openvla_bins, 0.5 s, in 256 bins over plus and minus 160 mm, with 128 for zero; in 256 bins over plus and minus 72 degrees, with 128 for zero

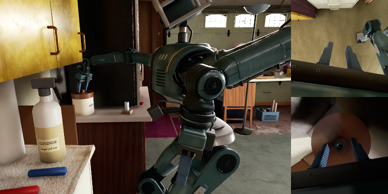R -447 -53 1433, -27 88 39, 49 -22 84, 54. L 81 168 448, -15 95 27, 23 -23 94, 32. Base. Camera 462, -1 -97 -24

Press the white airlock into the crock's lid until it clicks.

160 109 114 128 124 127 145 128 128 128 128 128 128 75 128 128 128
